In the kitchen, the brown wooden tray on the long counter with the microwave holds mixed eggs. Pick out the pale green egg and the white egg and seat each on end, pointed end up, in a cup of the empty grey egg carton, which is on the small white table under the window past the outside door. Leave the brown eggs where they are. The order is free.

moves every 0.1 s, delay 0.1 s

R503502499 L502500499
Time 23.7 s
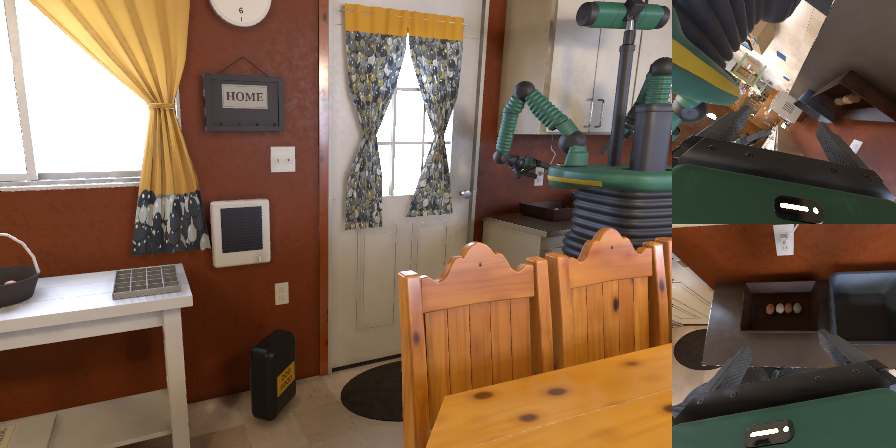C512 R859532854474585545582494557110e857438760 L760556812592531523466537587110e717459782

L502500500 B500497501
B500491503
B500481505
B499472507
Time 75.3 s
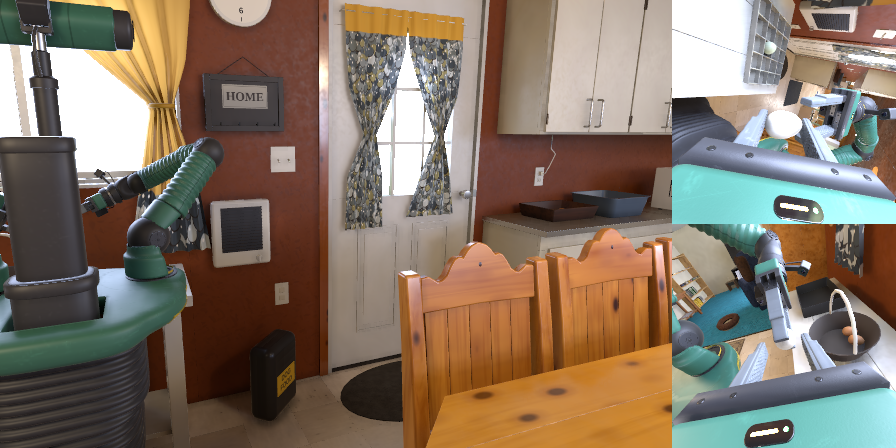C512 R276576591420540455455510589056e399521595 L274581590581547536543412519054e256501515

R485505490
R490503492500500500496
R494502495
hold
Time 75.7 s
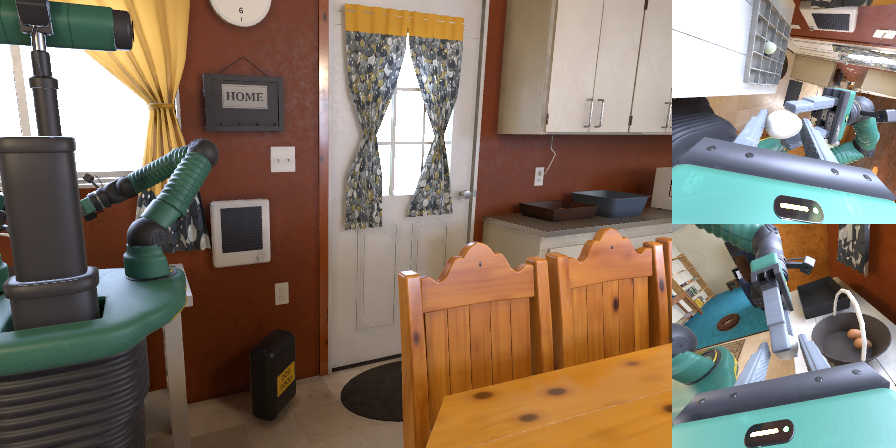C512 R271578588420539454455511588048e395522599 L274581590581547536543412519054e256501515

hold
hold
R500499499500500500496
R500499499
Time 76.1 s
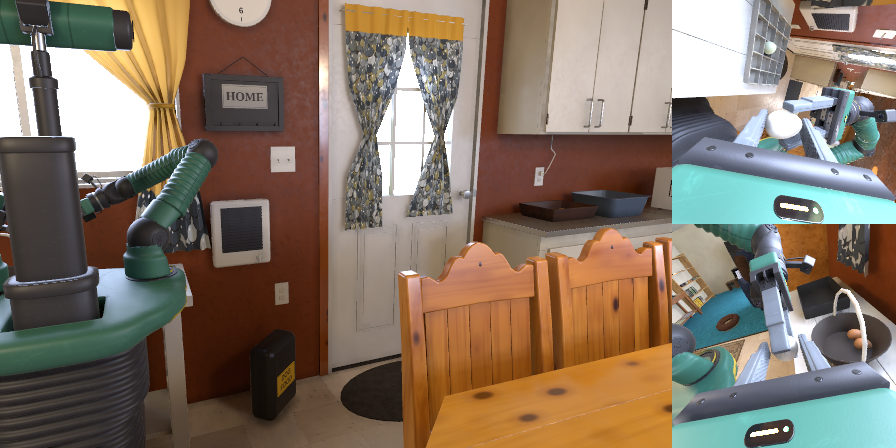C512 R271578588420539455455510589044e395522599 L274581590581547536543412519054e256501515

R501499499500500500496
hold
R501498498500500500496
hold
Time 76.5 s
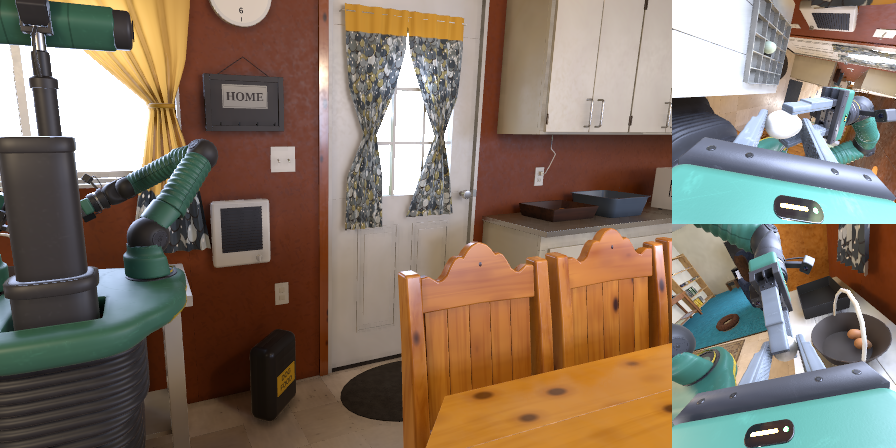C512 R271578588420539455455511589040e395522599 L274581589581547535543412519054e256501515

hold
hold
hold
hold
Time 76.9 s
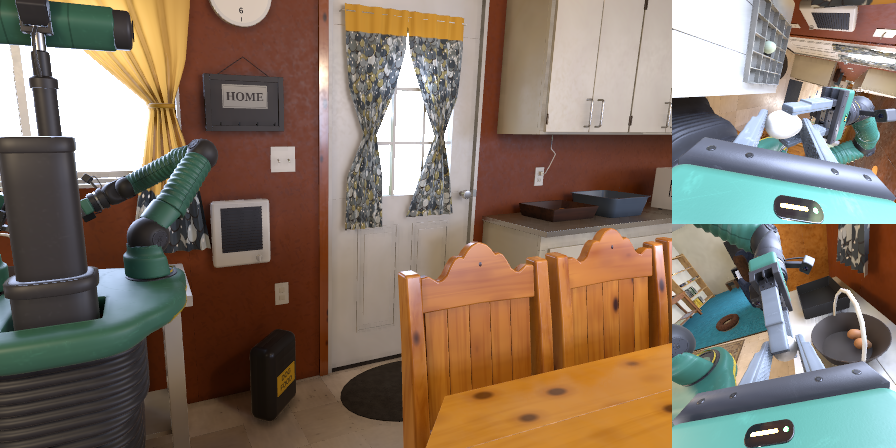C512 R270578588420540455455511589040e395522599 L274581589581547535543412519054e256501515

L500499500500500500515
hold
L501499499
hold
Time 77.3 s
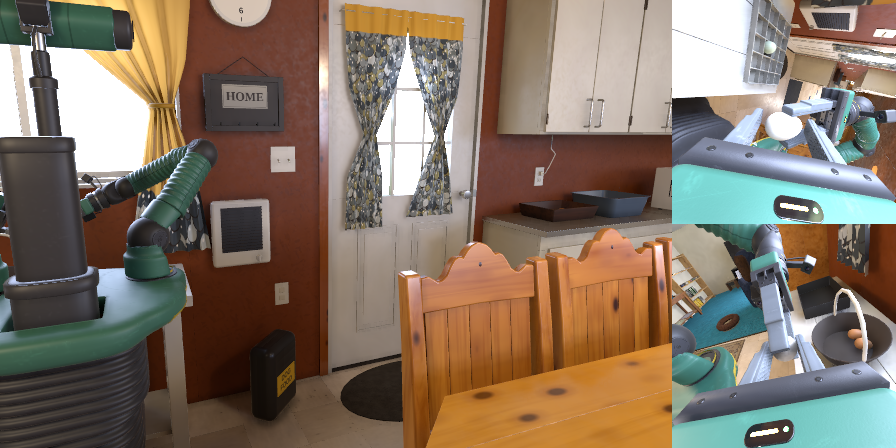C512 R271578588420540455455511589040e395522599 L274581590581547535543412519069e255502515

L498497498
L494494496
L488491493500500500505
L481487490
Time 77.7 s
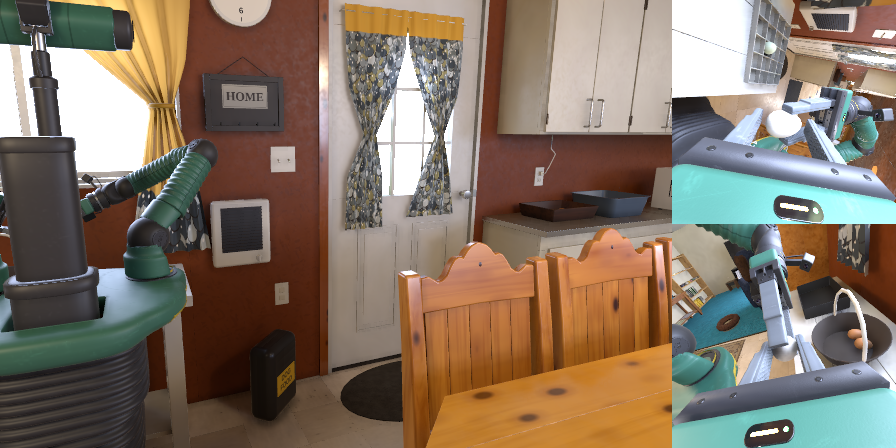C512 R271578588420539455455511589040e395522599 L271579588581547535543412519074e256501514

R503500502501501500500 L480487489
R507503507501503498500 L484490492
R514507516501506495500 L491493495500500500500
R523512527501510492500
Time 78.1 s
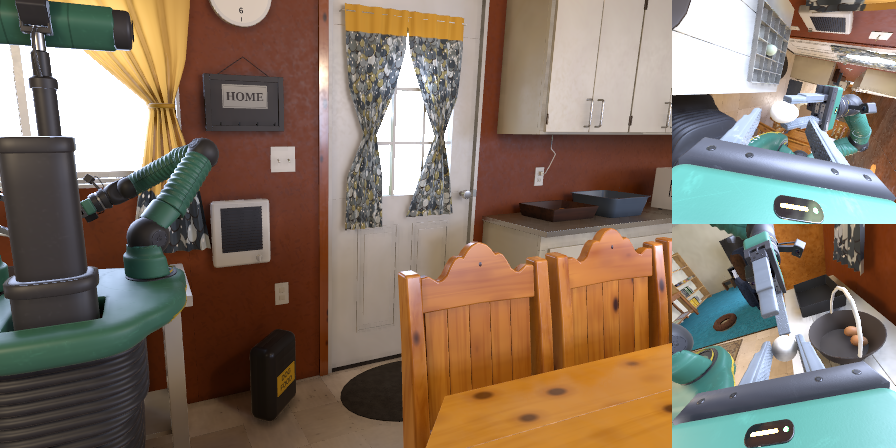C512 R273580591419543459459511591040e397521596 L264575585581547535543412519074e255501513

R529516534502513490500
R531517536503513489500
R531517535503513488500e500484477
R531517536502513488500e497485480
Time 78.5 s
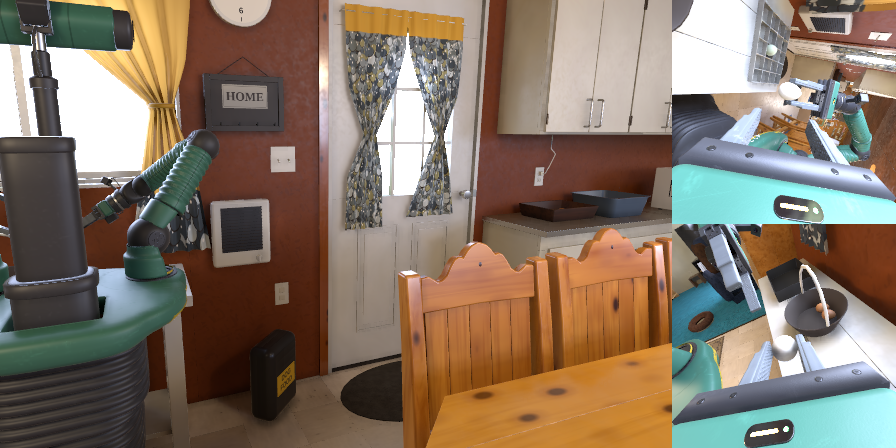C512 R286587606421556476479513597040e399514585 L264575585581547535543412519074e255501513

R531518536502514489500
R531517536502514489500
R533517537503514488500
R534518538503514487500
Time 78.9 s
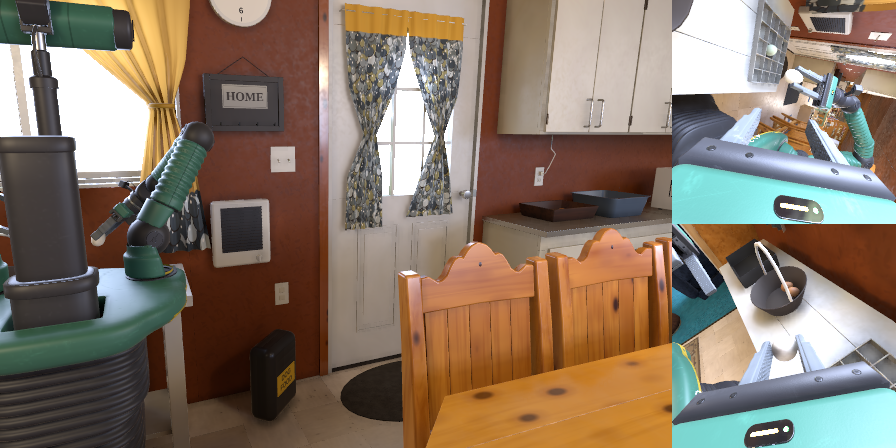C512 R300596622428569492501512599040e396508579 L264575585581547535543412519074e255501513

R534519538503514488500
R533519536503514488500
R531522534503513489500
R528527532502511490500
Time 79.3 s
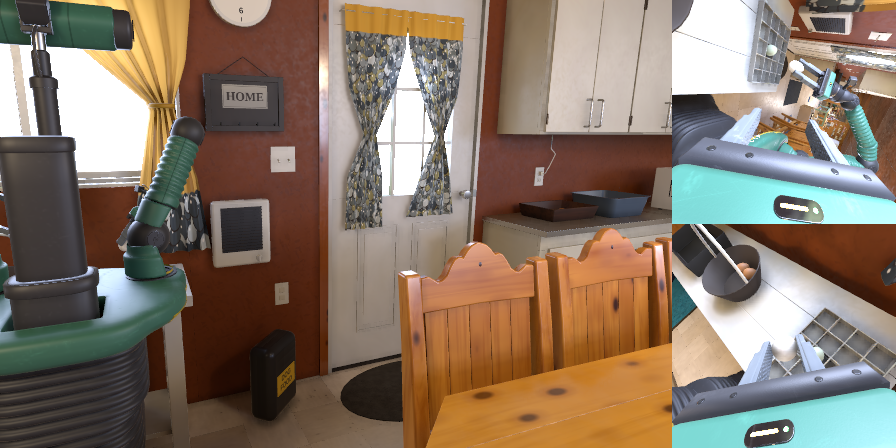C512 R314605638440580508523507597040e390506578 L264575585581547536543412519074e255501513

R527532529502510491500
R526534528502510491500
R522529523502508493500
R515520515502506495500
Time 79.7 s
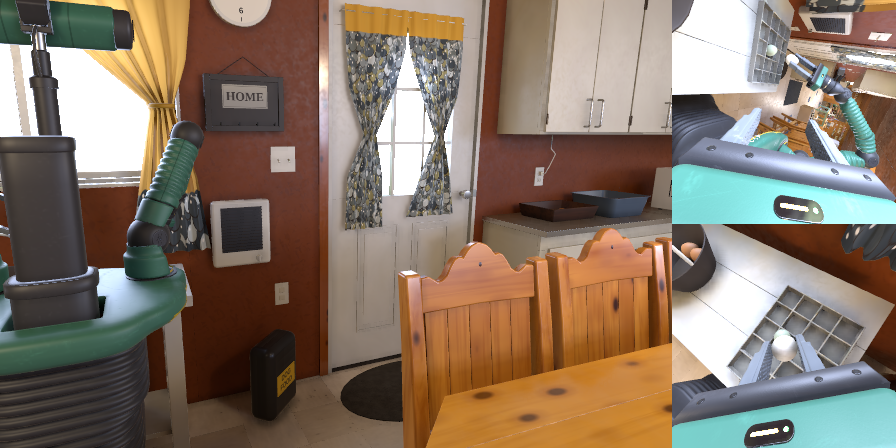C512 R324617648450585516535503594040e389509584 L264575585581547536543412519074e255501513

R508510508502504497500
R503503502
R501499499500500499500
hold
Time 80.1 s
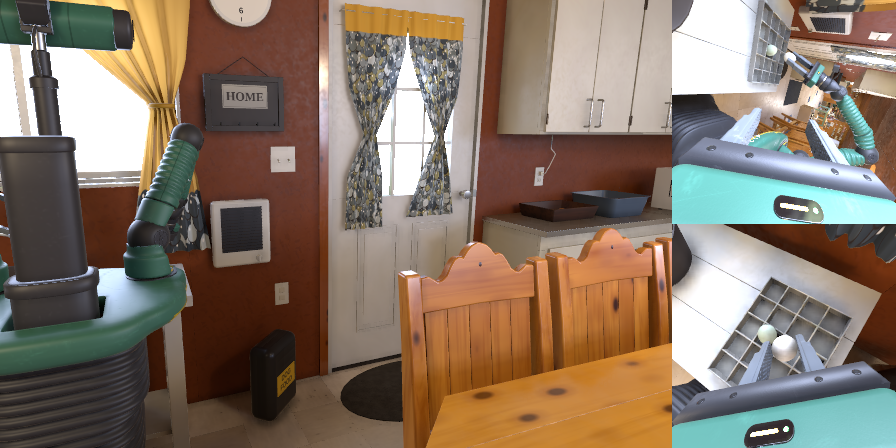C512 R327622652454587519539500592040e387510587 L264575585581547535543412519074e255501513

hold
hold
hold
L499497499
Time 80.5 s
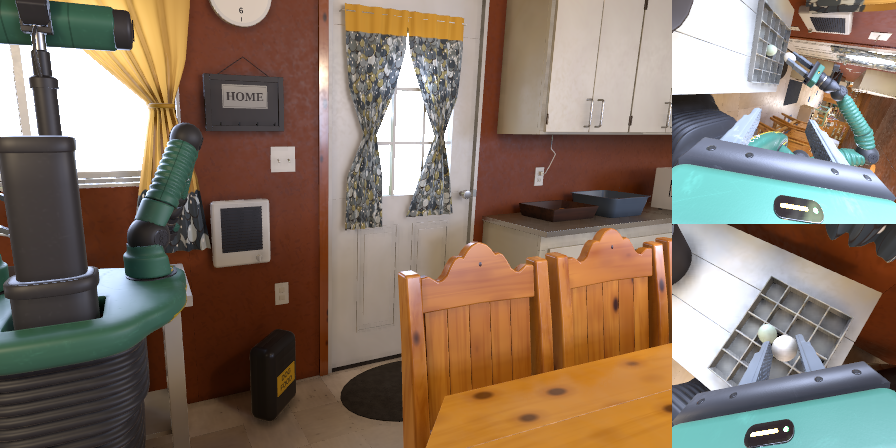C512 R327622652454587519539500592040e387510587 L264575585581547535543412519074e255501513

hold
L500497498
hold
hold
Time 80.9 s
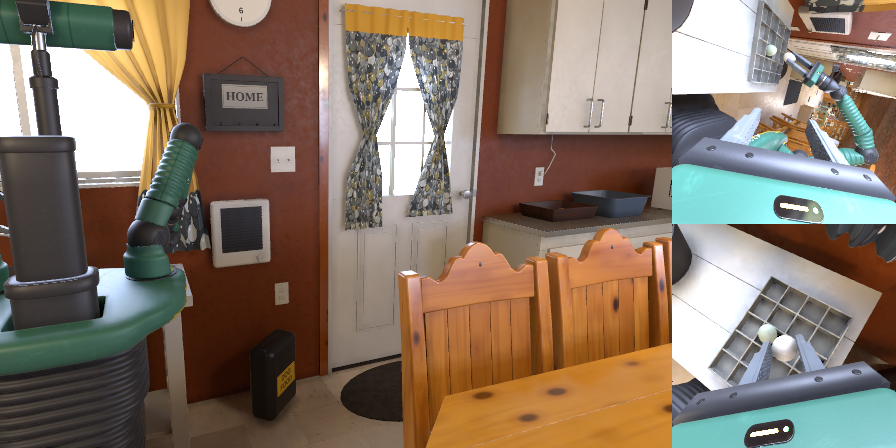C512 R327622652454587519539500592040e387510587 L264574585581547535543412519074e255501513

R500504500
R500510500
R500517500
R501522499
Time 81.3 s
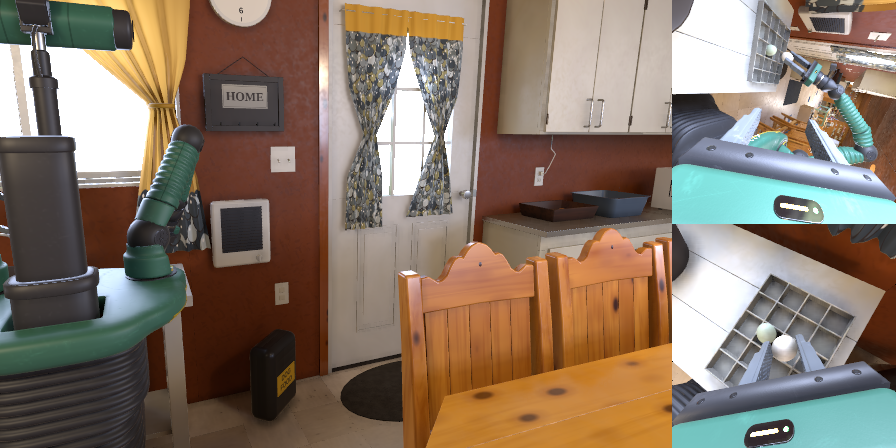C512 R327626652454587519539500592040e388513591 L264574585581547535543412519074e255501513

R501522499
R502518499
R503514498
R503510498 L500499499
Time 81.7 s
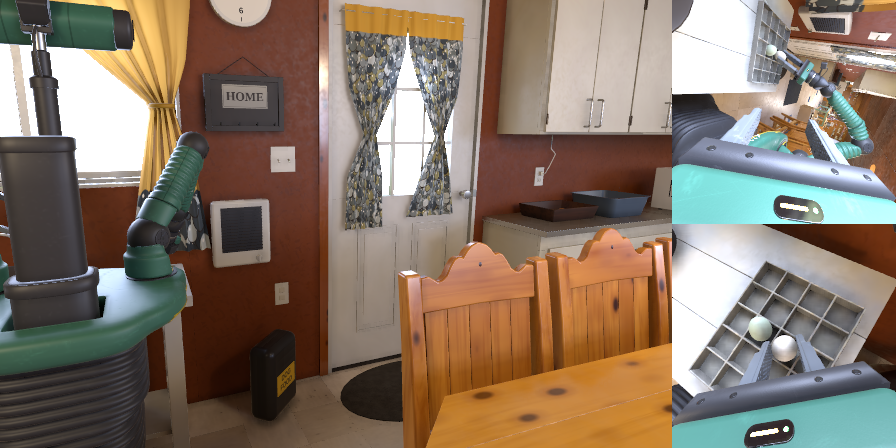C512 R327635652454587519539500592040e389518596 L264574585581547535543412519074e256501513

R502506498
R501503499
hold
hold
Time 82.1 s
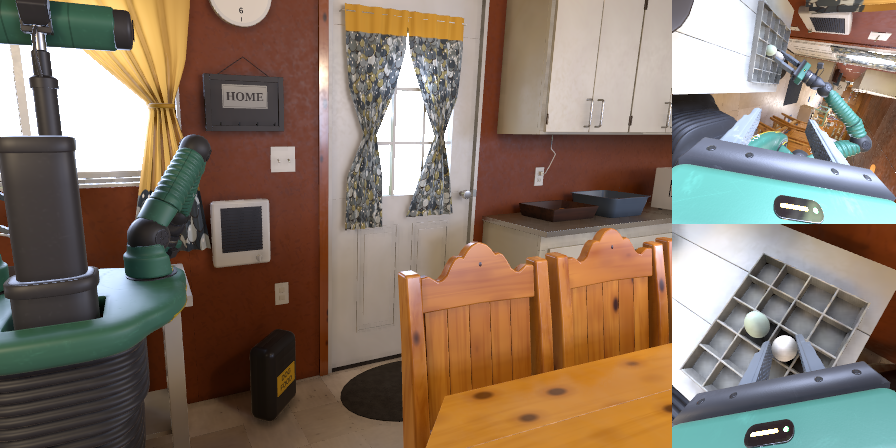C512 R328638652454587519539500592040e390519597 L264574585581547535543412519074e255501513

hold
R500498499500500500510
R500498499500500500508
hold
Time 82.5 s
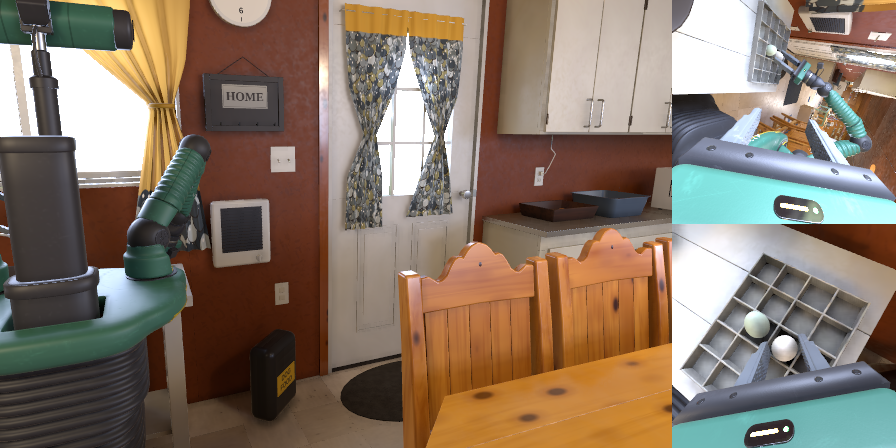C512 R328637652454587519539500592048e390519597 L264574585581547535543412519074e255501513

hold
R501497499
R501493499
R501486499500500500505e503495492
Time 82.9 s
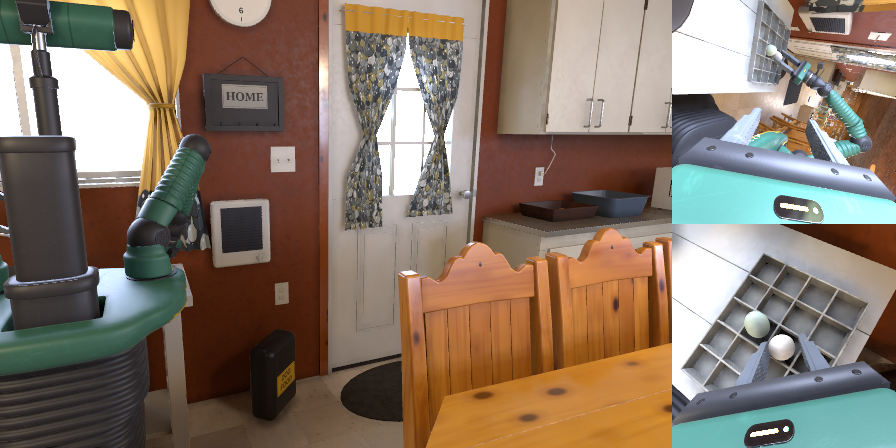C512 R328637651454587519539500592048e390518597 L264574585581547535543412519074e255501513

R501478498e503490487
R505472496500500500509e502485481
R509469492e502483476
R513467489500500501514e503482470
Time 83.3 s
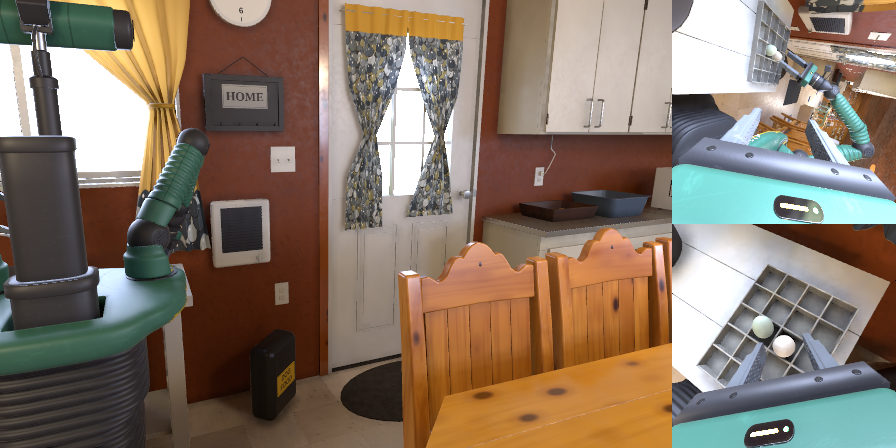C512 R330626650455587519539500592061e391512588 L264574585581547535543412519074e255501513

R516464487e502481466
R516469486500500500505e501484469
R512478489500499500500e499489477
R506487494e499495488
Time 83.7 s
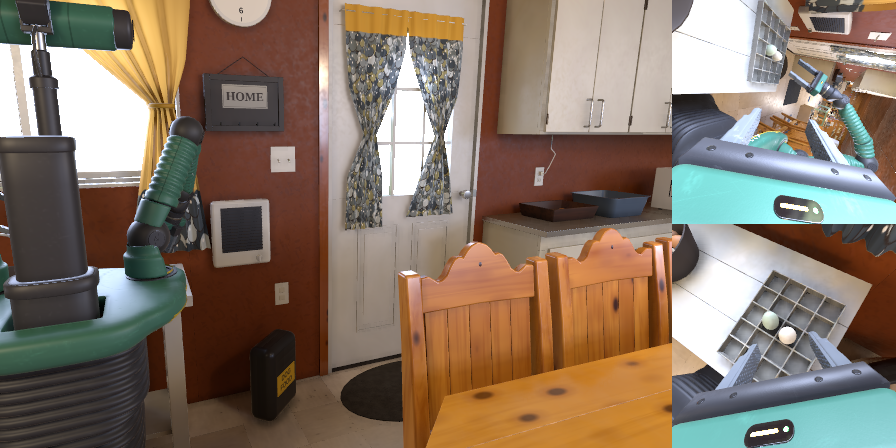C512 R336614645455587520539500592080e390505575 L264574585581547535543412519074e255501513

R502494498
hold
hold
hold
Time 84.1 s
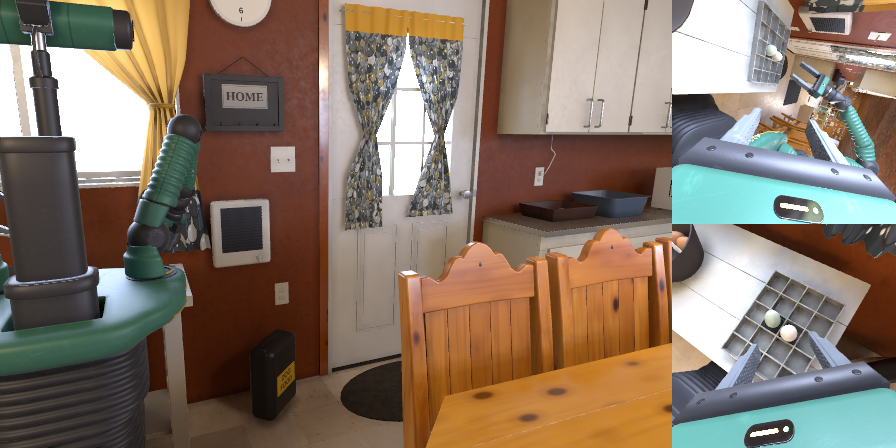C512 R337613644454587519539500592080e390505574 L264574585581547535543412519074e255501513

hold
hold
hold
hold
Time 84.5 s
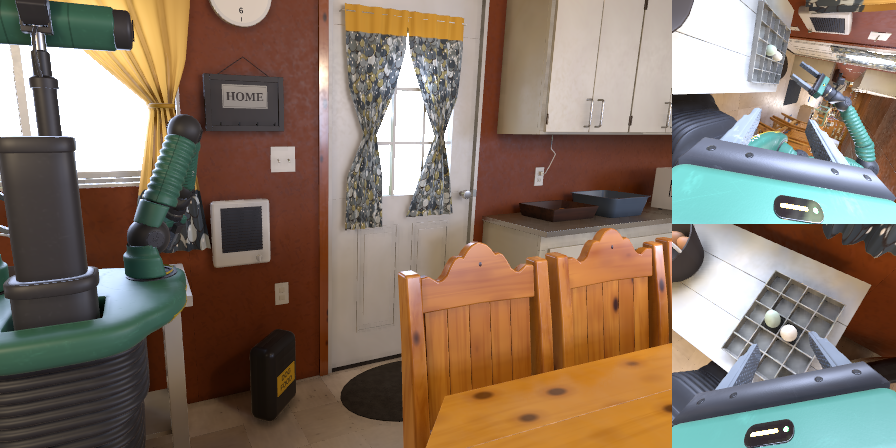C512 R337613644454587519539500592080e390505574 L264574585581547535543412519074e255501513

hold
hold
hold
hold
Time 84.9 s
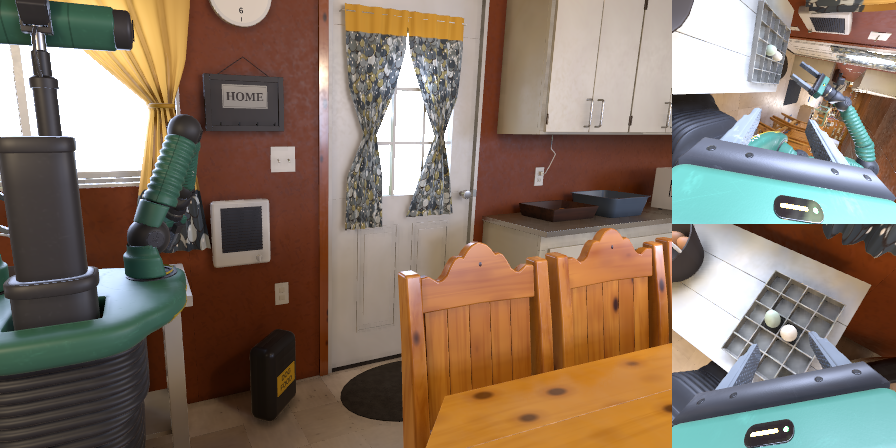C512 R337613644454587519539500592080e391505574 L264574585581547535543412519074e255501513

hold
hold
hold
hold
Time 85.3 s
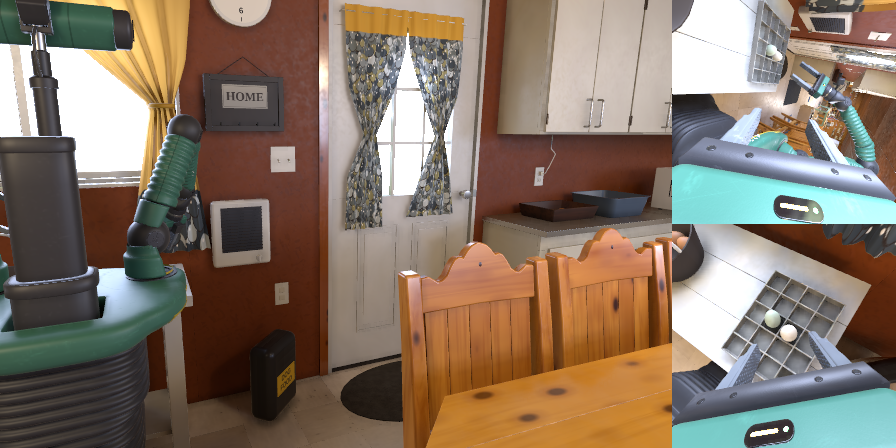C512 R337613644454587519539500592080e390505574 L264574585581547535543412519074e255501513

done
